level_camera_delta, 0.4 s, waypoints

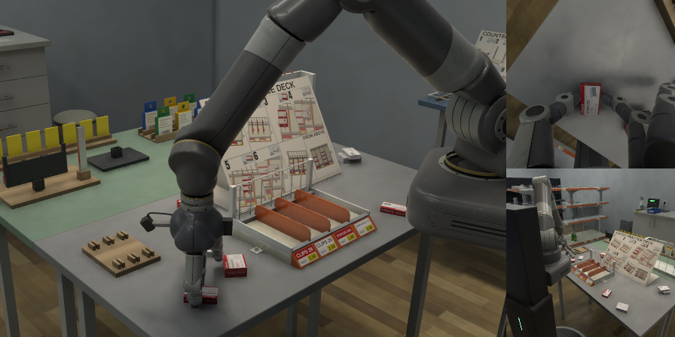R -87 655 1006, 0 100 2, 4 -2 100, 34, tips 0 -30 176, 30 119 162, 0 27 178, -30 113 167. Base. Camera 680, 1 37 93, 100 -3 0

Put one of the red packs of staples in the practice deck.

R501485501500501500485t500502499i500499501m500497500r500505496
